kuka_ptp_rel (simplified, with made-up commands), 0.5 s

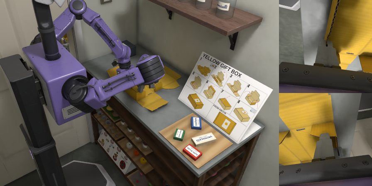R joints 125 33 46 110 -43 -55 -23, 459 -87 73, -1 27 -96, -100 -2 0, 0. L joints 122 16 50 108 -46 -48 -7, 431 -14 59, 1 -26 -97, 100 3 0, 2. Torso joints 729. Base. Camera -228 -1040 980, 46 64 -62, 82 -58 1

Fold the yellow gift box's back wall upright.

R: PTP_REL {A1 0.30, A2 -5.53, A3 2.97, A4 -10.87, A5 12.13, A6 -12.84, A7 -0.83}
L: PTP_REL {A1 -0.56, A2 -0.28, A3 -0.32, A4 -0.32, A5 -0.45, A6 0.52, A7 -0.19}
L: GRIP(0.0)
